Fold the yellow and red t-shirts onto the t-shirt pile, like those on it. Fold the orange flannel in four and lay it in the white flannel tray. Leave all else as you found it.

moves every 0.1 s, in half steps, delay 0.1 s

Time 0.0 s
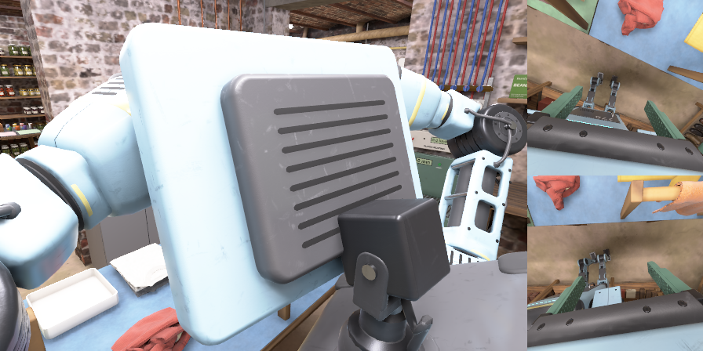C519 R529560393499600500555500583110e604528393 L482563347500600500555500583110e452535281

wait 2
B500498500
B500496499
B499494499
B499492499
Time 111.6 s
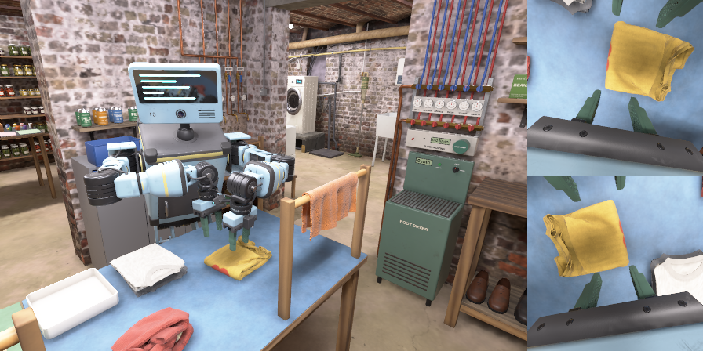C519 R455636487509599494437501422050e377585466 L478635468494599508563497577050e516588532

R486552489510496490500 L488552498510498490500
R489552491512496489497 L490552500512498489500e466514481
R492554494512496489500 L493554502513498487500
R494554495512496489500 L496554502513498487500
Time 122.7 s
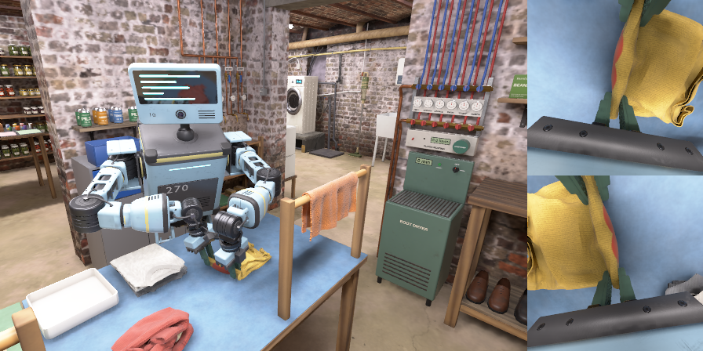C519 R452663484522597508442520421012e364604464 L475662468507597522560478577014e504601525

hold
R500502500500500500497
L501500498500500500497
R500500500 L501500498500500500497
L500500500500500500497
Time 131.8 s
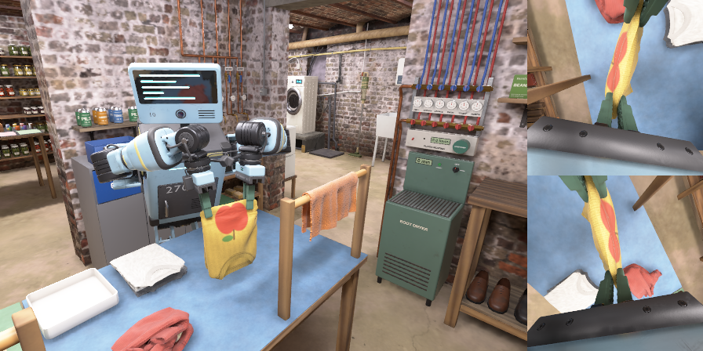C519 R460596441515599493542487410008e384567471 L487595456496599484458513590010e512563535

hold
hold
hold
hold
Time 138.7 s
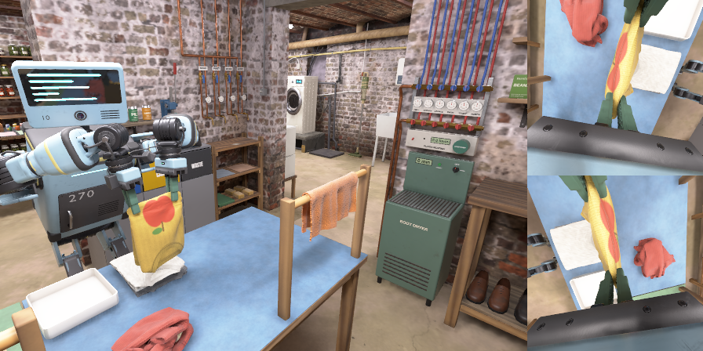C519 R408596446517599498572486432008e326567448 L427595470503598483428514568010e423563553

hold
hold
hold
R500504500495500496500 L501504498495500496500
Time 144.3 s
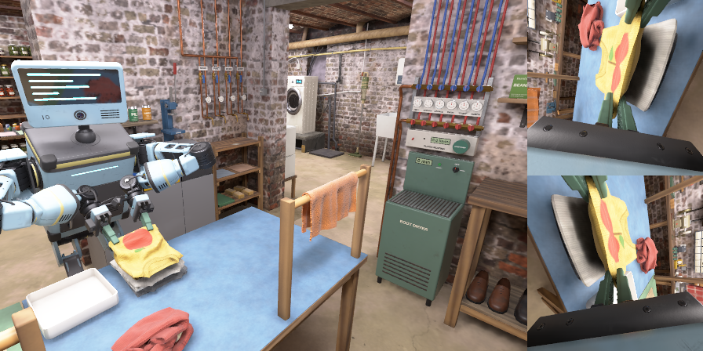C519 R375641476566557451541418460007e310594433 L395641499551558436458581540009e434584564

R494542508 L494542508e494526485
R496534505 L496536505e496516489
R498526503 L498526503e498518496
R499514502 L499514502e500514500
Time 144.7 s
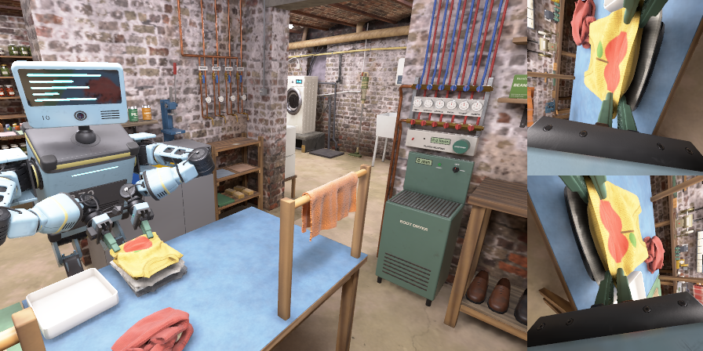C519 R374649477566557451541418460007e312600434 L394649501551557436459582540009e433590561

Le502502501
hold
hold
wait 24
R500500500500500500514 L500500500500500500512
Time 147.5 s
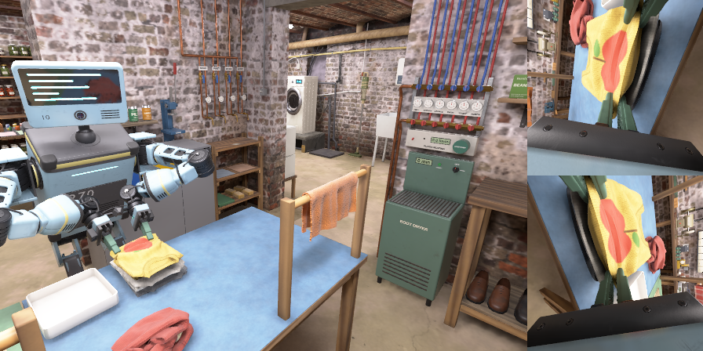C519 R374650478566557451542418460007e312601434 L394650501551557436459582540009e433592561

hold
hold
hold
hold
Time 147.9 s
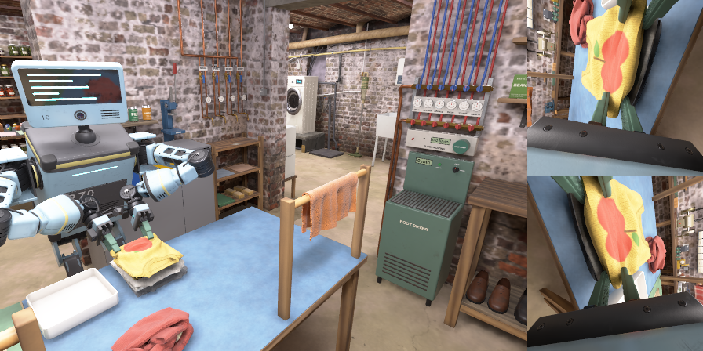C519 R374650478566557451542418460021e312601434 L394650501551557436459582540021e433592561

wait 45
R500500500500500500507 L500500500500500500507
hold
hold
hold
hold
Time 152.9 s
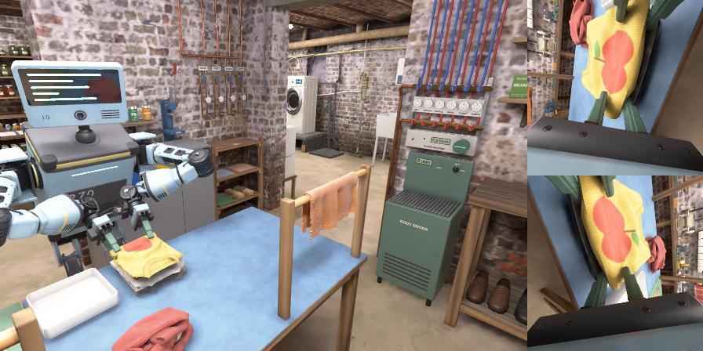C519 R374650478566557451542418460028e312601434 L394650501551557436459582540028e433592561

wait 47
R492494507502500501500 L494496508500500503500
R483490515505500504500 L485490516503500505500
R476482524508500509500 L475484521508500509500
R470478528512500514500 L478484518511500509500
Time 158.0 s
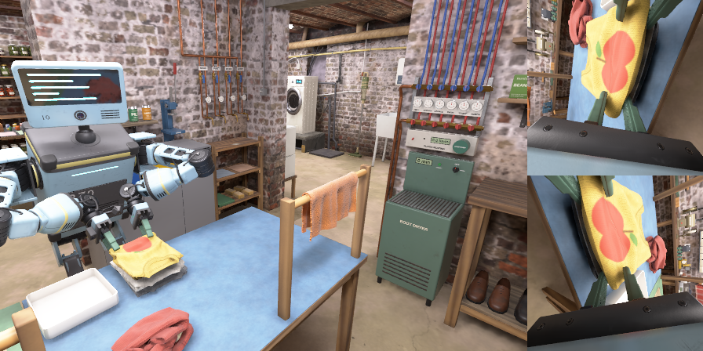C519 R371649480564560453543420458028e312601434 L391649503550560437457580542028e433591562

R479484519510500510500 L488492508506500505500
hold
hold
hold
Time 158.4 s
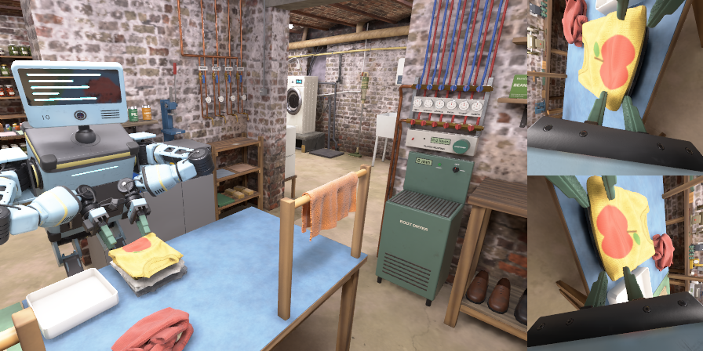C519 R368646483561566456548425454028e312600434 L389647505548564439454577545028e433591561

hold
hold
R500498500502500504500 L498496503506500505500
R500494500508500509500 L495490503510500510500e505480509
R499484502513500513500 L495478506513500516500
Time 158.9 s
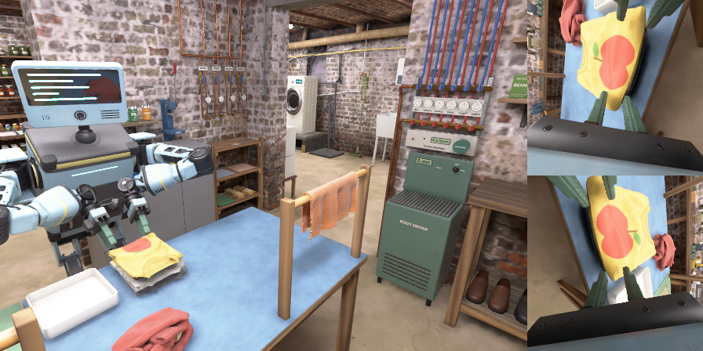C519 R368645483558569458550428452028e312599434 L389646506545568442451573547028e434589562

R497474500515500517503 L494468508519500521503
R498464496516500518500e480462489 L501458508521500522500
R499456492518500519500 L508452506519500521500
R501450483516500518500 L516448502516500518500
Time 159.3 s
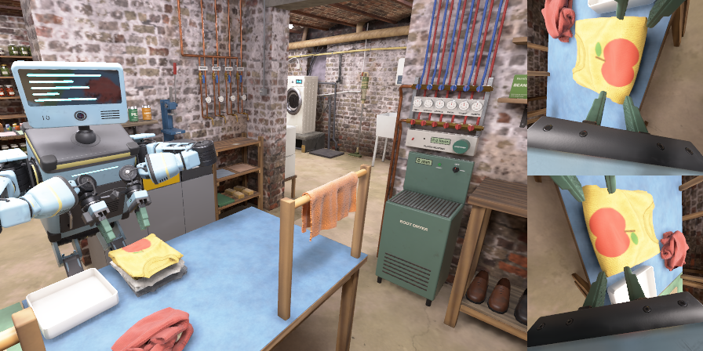C519 R368639483550580466558440444031e309595432 L388639507535580451442559556031e436583568

R503448477514500514505 L524448499515500517505
R505448471513500513500 L531448494513500516500
R508450468513500513504 L533450490513500513504
R513454464511502512500 L537454489510500510500
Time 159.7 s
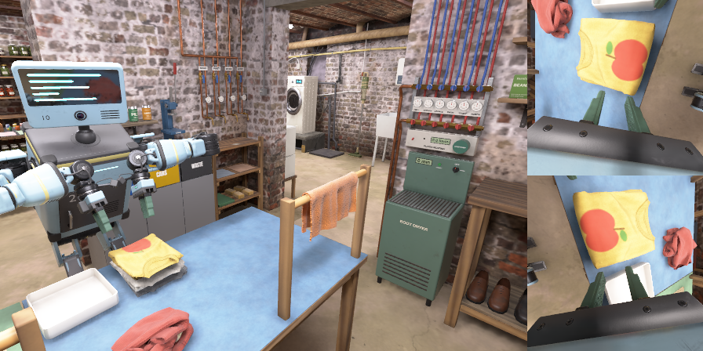C519 R369626477539589477564455438040e300586428 L395626506524589462435544563040e438575579

R518458461510500510503 L541458484508500509503
R521460458508500509500 L543460481509500507500
R522460456508500509503 L545460479509500507503e498482509
R525462456507500508500 L545462479507500508500
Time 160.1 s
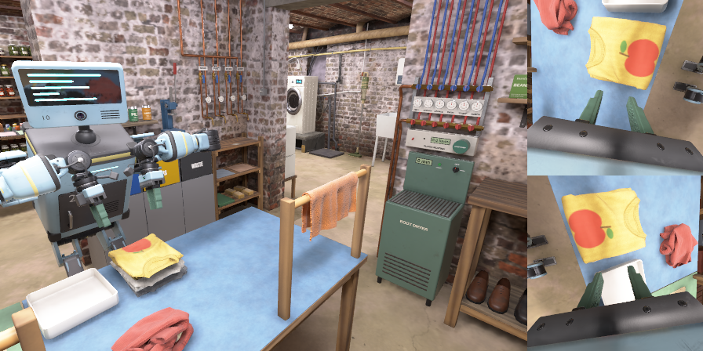C519 R372618469533593483567464435046e298583428 L403618503518593468433536565046e438573582

R525462456505500507500 L545462479507500508500
R525462456505500507500 L546462478508500506500
R524464457505500507504 L543466478506500505504
R519472466503500505500 L536472483505500504500
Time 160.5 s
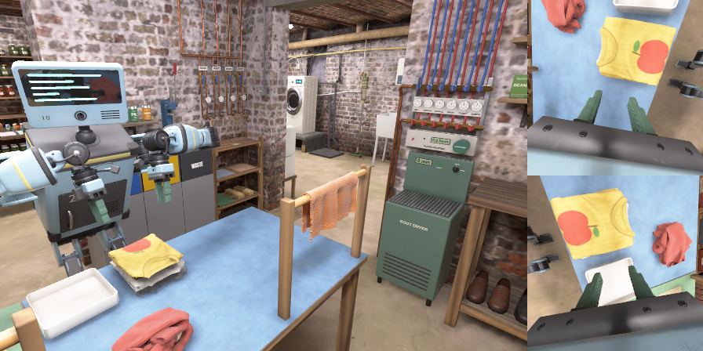C519 R378609459528595488569471434050e298580428 L412609498513595473431528567050e438570582

R514480476503502502500 L526480487503500502500
R507490488 L513490493
R501496496500500500500 L504496498500498500500
hold
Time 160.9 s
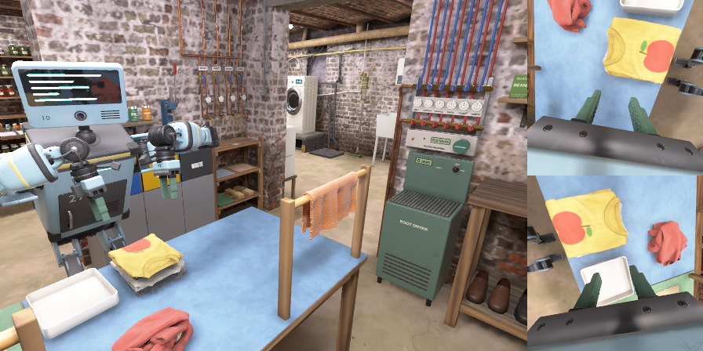C519 R380606454526596489569474433050e300578429 L417605496511596475431525567050e437569580

hold
B501500500
B509496500
B522490499
B535485498
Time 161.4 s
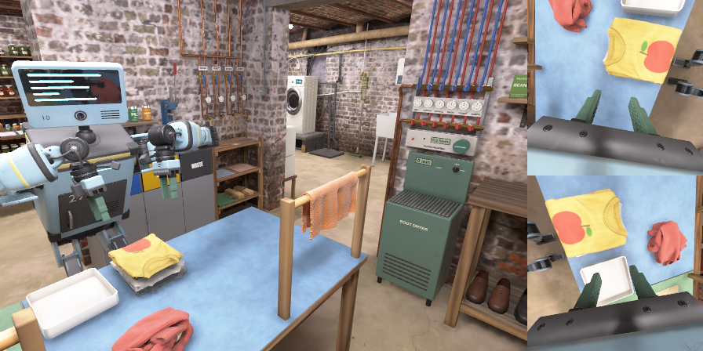C519 R381605453526596489569473433050e301578425 L418605494511596474431526567050e439569576

B543481497
B545480497
B539483498
B527489499
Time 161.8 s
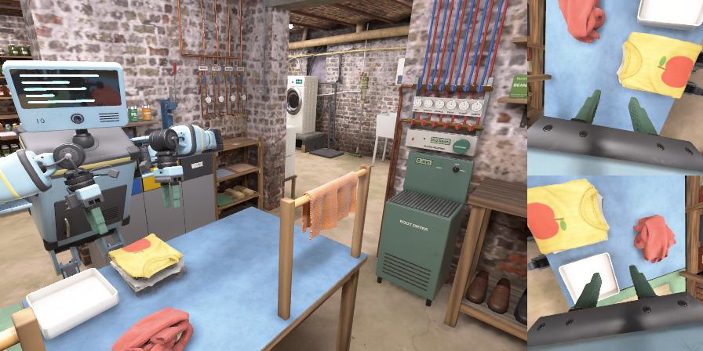C519 R387606434526596489569474432050e307578410 L425606475511596475431525568050e445569560

L498498506 B511495500
B501499500
B499501500
B501500500
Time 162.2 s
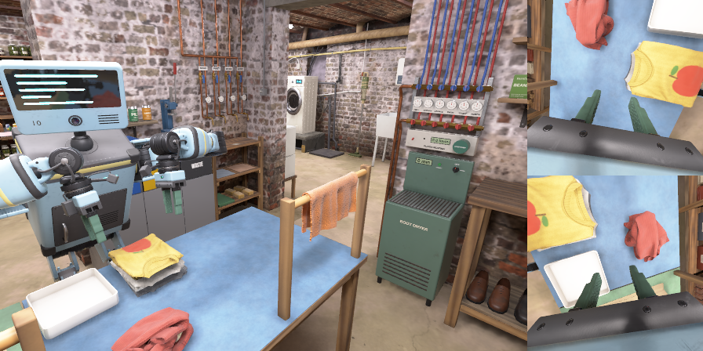C519 R390606428526596489569474432050e310578403 L427605469511596475431525568050e448569553

B503499500
B504498500
B505498499
B506498499
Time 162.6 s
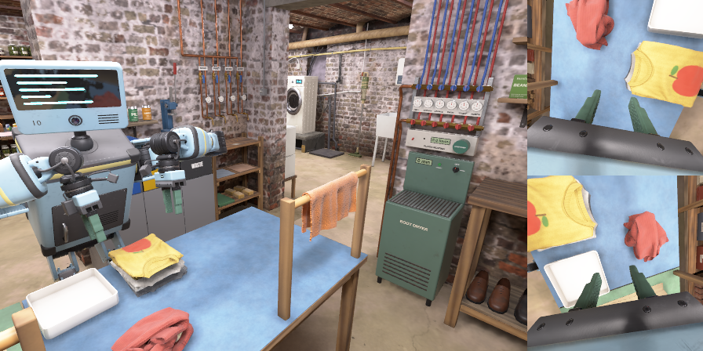C519 R391606426526596489569474432050e310578402 L428605467511596475431525568050e449569552

B506497500
B507497500
B507497500
B508497500
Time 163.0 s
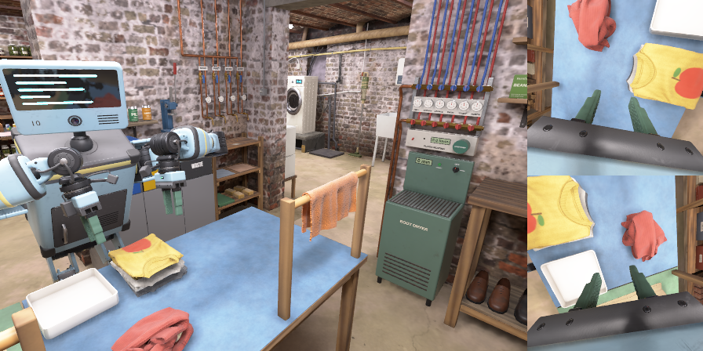C519 R392606424526596489569474432050e311578400 L429605465511596475431525568050e450569549

B508496499
B508496499
B509496500
B510496500
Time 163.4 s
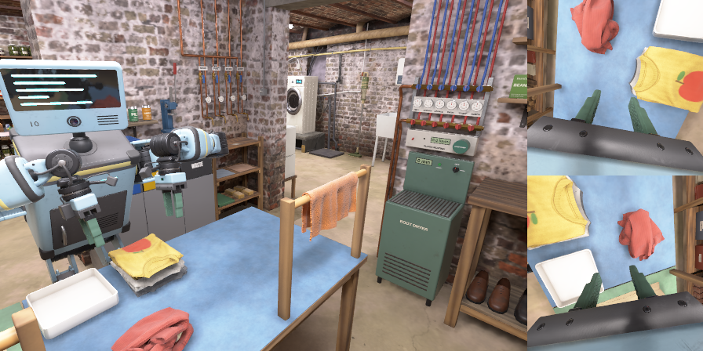C519 R393606419526596489568474432050e313578395 L431605460511596475431525568050e452569544

B509496499
B509496499
B510496500
B510496500
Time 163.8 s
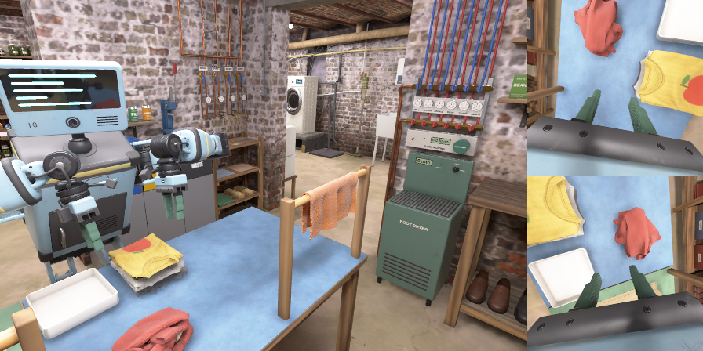C519 R394606416526596489568474432050e314578392 L432605457511596475431525568050e453569541

B510496499
B509496499
B509496500
B509496500
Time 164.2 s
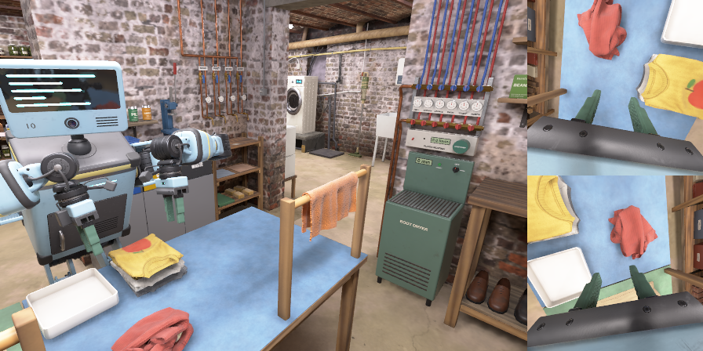C519 R396606411526596489568474432050e316578387 L434605452511596475432525568050e456569535

B509496499
B508496499
B507497500
B507497500
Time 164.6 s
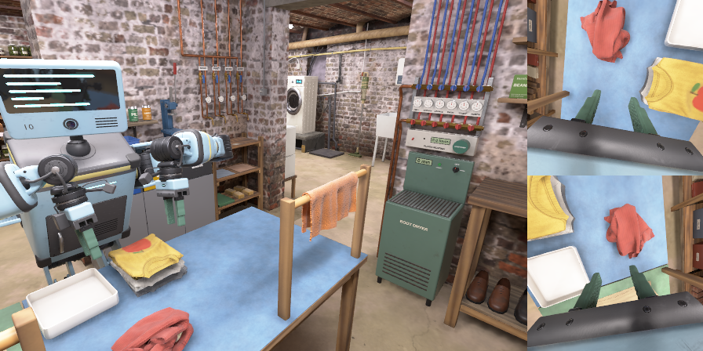C519 R398606407526596489568474432050e317578383 L436605447511596475432525568050e457569532

B507497500
B506497500
B505498500
B504498499
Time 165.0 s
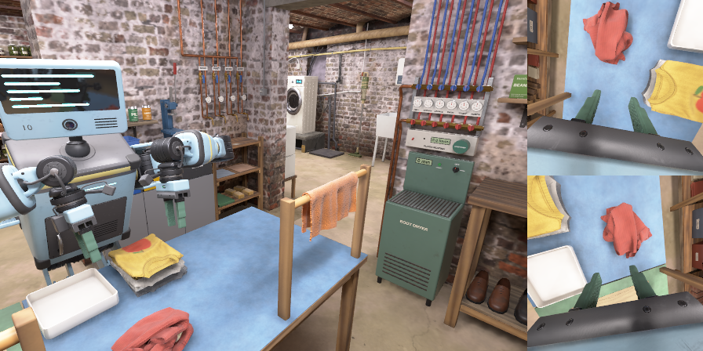C519 R399606404526596489568474432050e318578381 L437605445511596475432525568050e458569529

B503499499
B503499500
hold
hold
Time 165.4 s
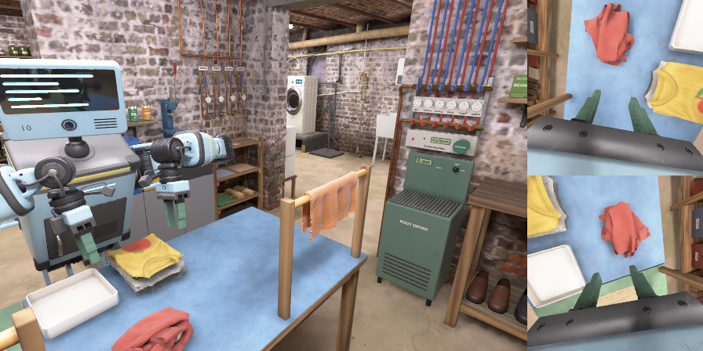C519 R399606403526596489568474432050e319578379 L437605443511596475432525568050e459569527

hold
hold
hold
hold
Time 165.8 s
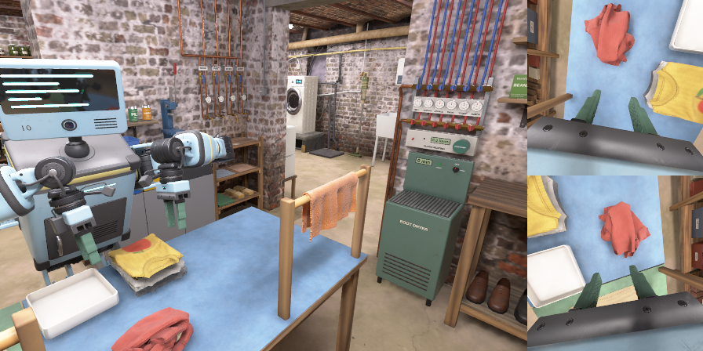C519 R399606403526596489568474432050e319578379 L437605443511596475432525568050e459569527

hold
hold
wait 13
R506510489
R513522477503500500497
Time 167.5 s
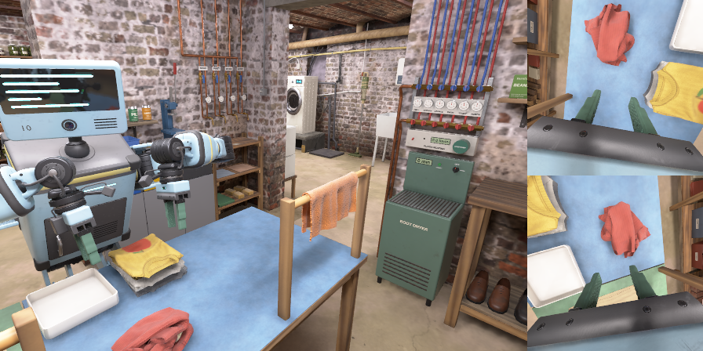C519 R399606402526596489568474432050e319578379 L437605443511596475432525568050e459569527

R521534463506498499500
R529544454508498499500
R530548450508500499500
R530546450507500498496
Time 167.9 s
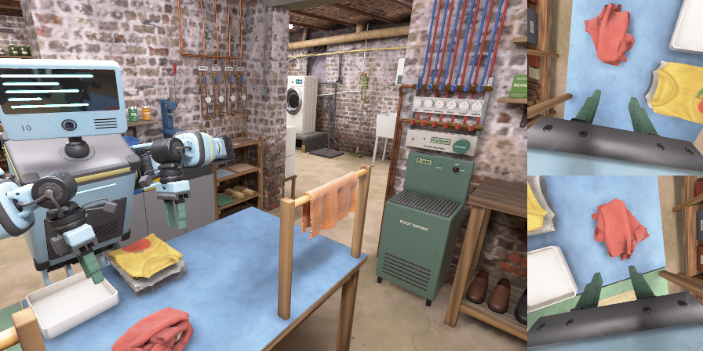C519 R404614394526596494569477431047e319583378 L437605443511596475432525568050e459569527

R530546450507498498500
R530546450506498499500
R530546450506500499500
R528544451507500498497
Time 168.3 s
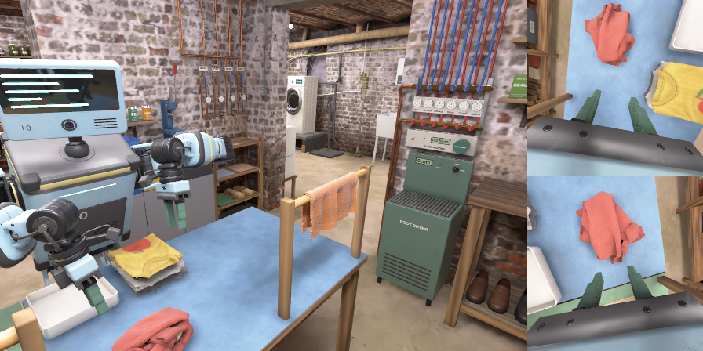C519 R412626381526596500569481430043e322591379 L437605443511596475432525568050e459569527

R523536462506498499500e518512506
R517524472503498500500e513504506
R510512485501500498500
hold
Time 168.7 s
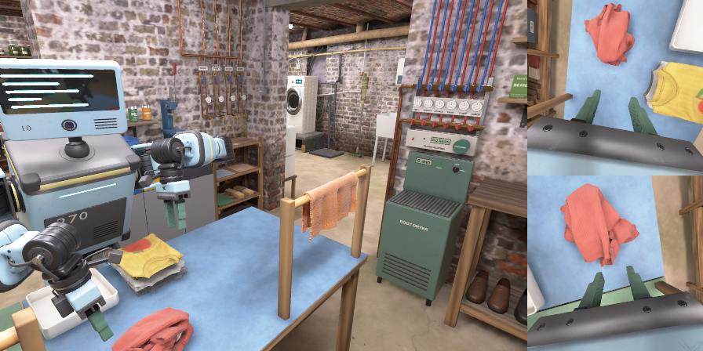C519 R415632374527596503570483430040e325593380 L437605443511596475432525568050e459569527

hold
hold
R503508505499502502497
R507518511500502503493
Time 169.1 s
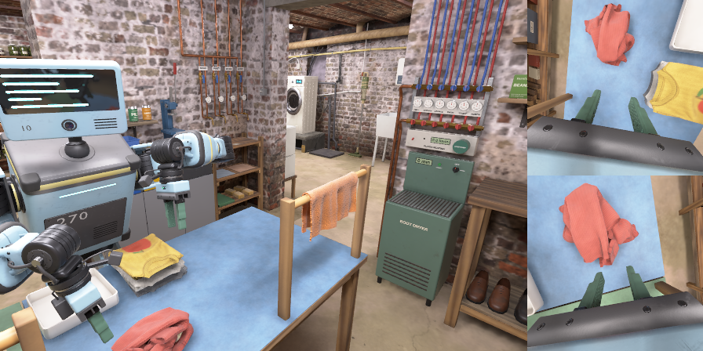C519 R415632374527596503569483430040e325593380 L437605443511596475432525568050e459569527

R511530519502502504500
R512536520503502505495
R514542521502502507500
R512542520502502507500
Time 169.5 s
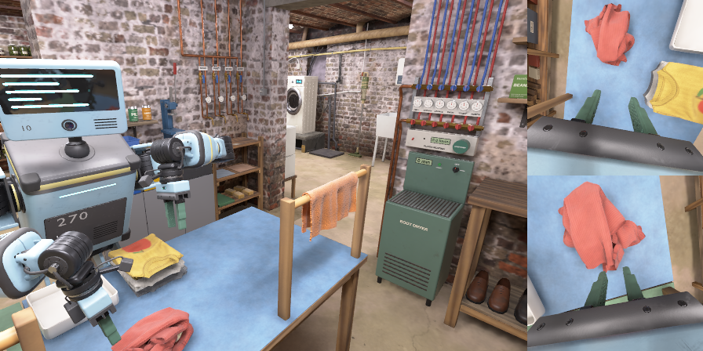C519 R418640379523597504569487429028e330596382 L437605443511596475432525568050e459569527

R509544517503502505500
R507546511502502504500
R507546508
R505544507500500500497
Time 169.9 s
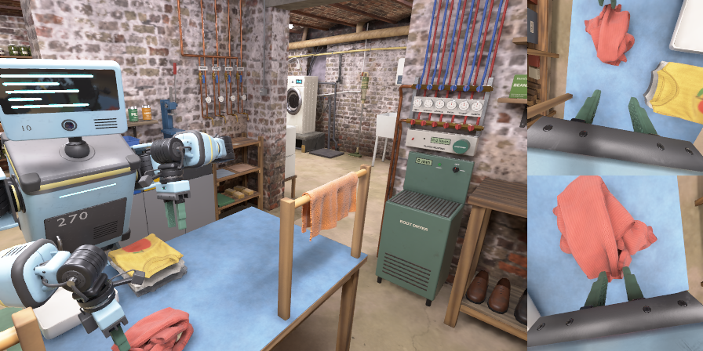C519 R420649382520598505568490428028e332600384 L437605443511596475432525568050e459569527

R503536502e499508502
R502528501e502506501
R502512501
hold
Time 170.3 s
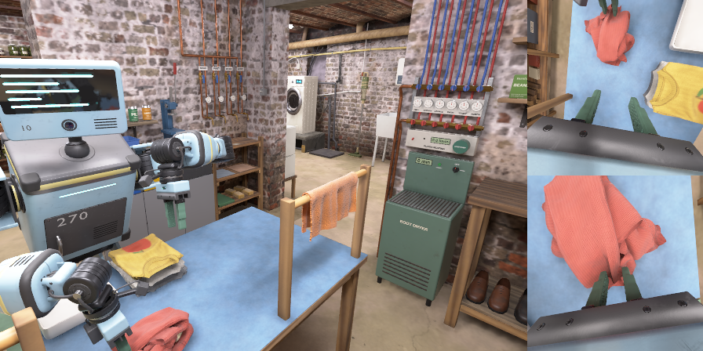C519 R420656382520598505568490428025e333603385 L437605443511596475432525568050e459569527

hold
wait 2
R498502499
R500508500
R500512500
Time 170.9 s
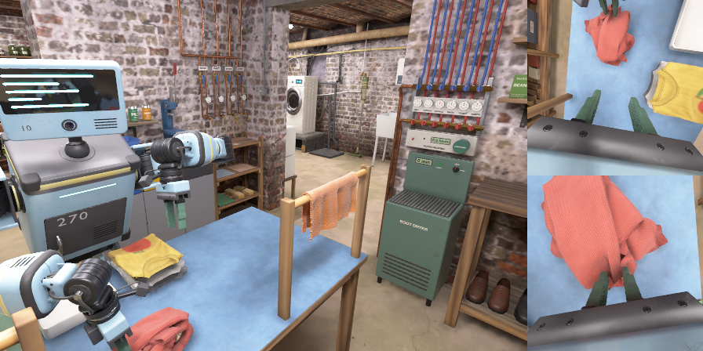C519 R421657382520598505568490428025e333604385 L437605443511596475432525568050e459569527

R500508500
hold
hold
hold
R500502500500500500496
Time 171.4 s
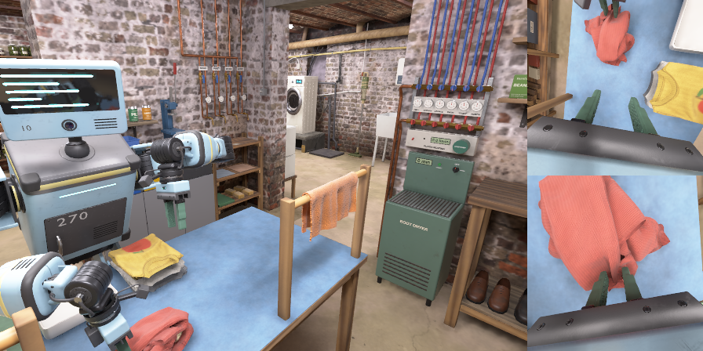C519 R420658382520598505568490428025e333604385 L437605443511596475432525568050e459569527

hold
hold
hold
R500500500500500500496
hold
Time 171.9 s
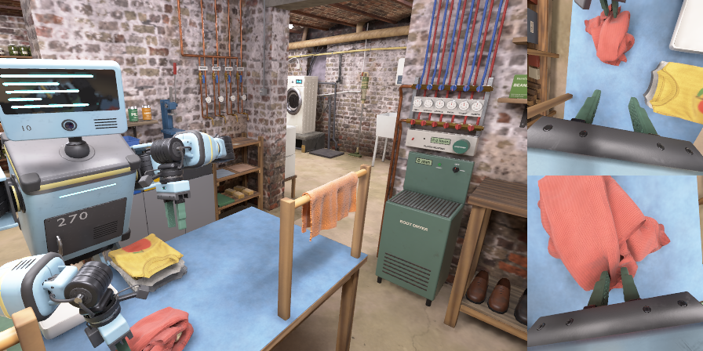C519 R420658382520598505568490428021e333604385 L437605443511596475432525568050e459569527

R500500500500500500496
hold
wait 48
R500500500500500500495
hold
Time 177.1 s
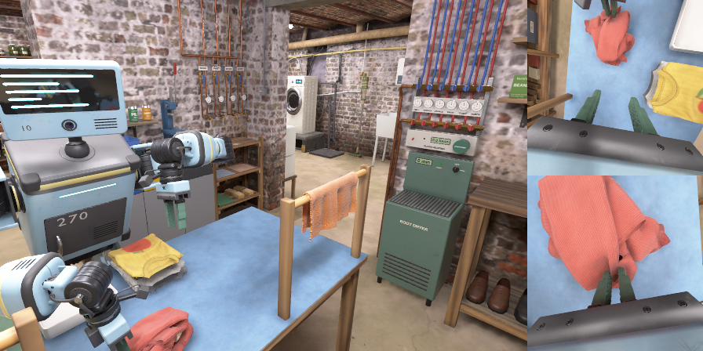C519 R420658382520598505568490428014e333604385 L437605443511596475432525568050e459569527

hold
hold
hold
R500500500500500500497
hold
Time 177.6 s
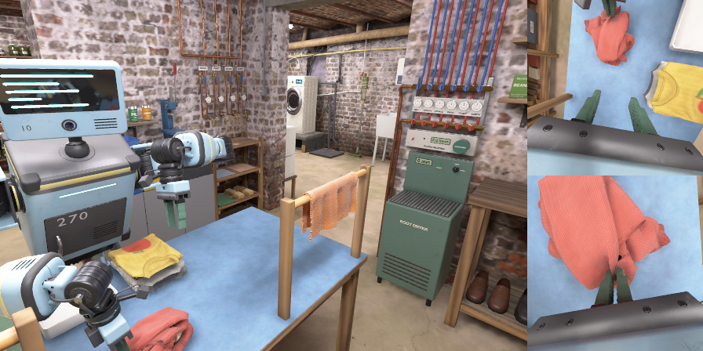C519 R420658382520598505568490428005e333604385 L437605443511596475432525568050e459569527

R501500498500500500503
R501500498500500500495
hold
hold
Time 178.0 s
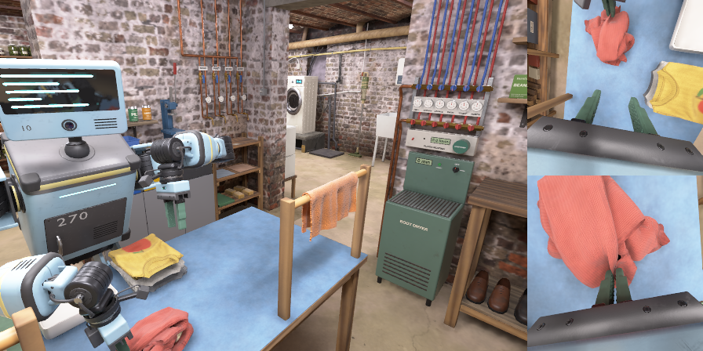C519 R421658382520598505568490428004e333604385 L437605443511596475432525568050e459569527

hold
hold
R500488503498500499500 L505500507496500505500
R500474503497500498500 L507500513491500511500
R499452504495500496500 L512500520489500517500
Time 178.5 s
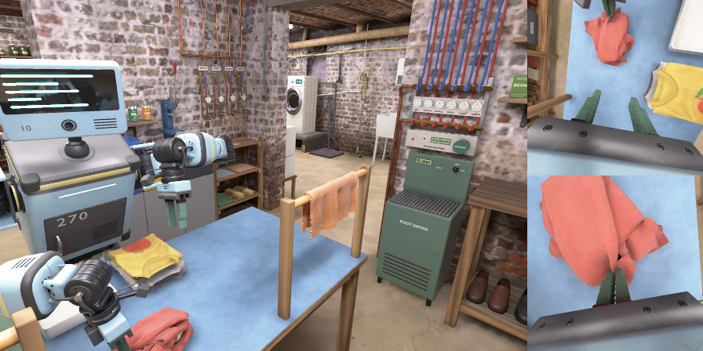C519 R421656383520598504568489428004e333604385 L438605444508596473431525568050e459570529

R498432509495502496500 L515500520488500518500
R500424510497502495500 L515500517488500518500
R500424510497500495500 L513500516488502516500
R500424510497500495500e494460495 L511500512488502516500
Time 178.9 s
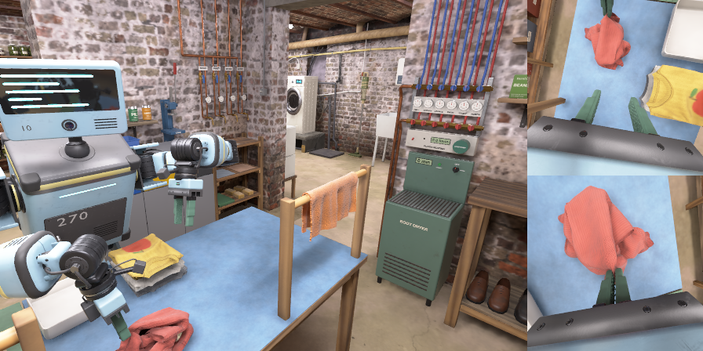C519 R421642384524597501567484428004e331598383 L441605448495593464428522566050e462575538

R500422510493500492500e494458495 L511500509486502517500
R500424510492502491500e491462495 L509502507486502517500
R500424510492502491500 L509500505486502514500
R500424510495500491500 L508500503487502513500
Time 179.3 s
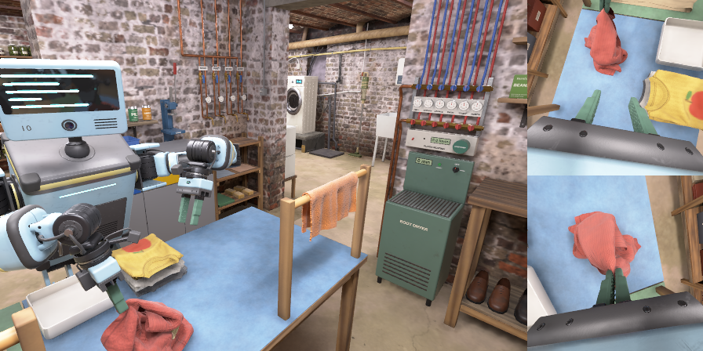C519 R421623387531595495565475428004e329588382 L443606450482587454426519565050e464582548

R501422511495500491500 L508500503487502513500
R500424510493500492500 L509502505489502514500
R501424511493500492500 L509500502490502513500
R501424511493502492500e498458506 L509500502488502511500
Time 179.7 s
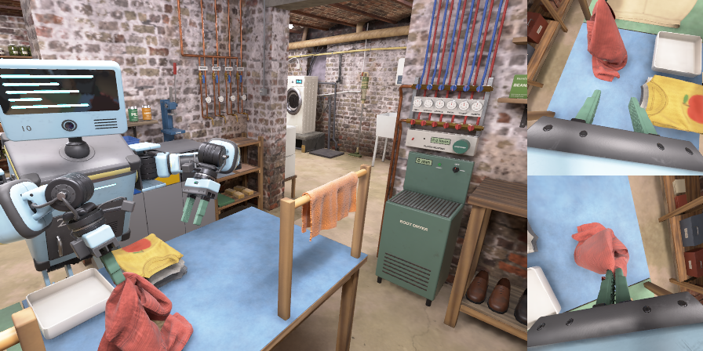C519 R421607389536593491564469429004e329583382 L445605451474581448426517565050e464585552

R498424512493502492500 L507502501488502511500
R498424512495500491500 L507500501488502511500
R500424510495500491500 L507500501488502511500
R499422507495500491500 L506500502490502513500
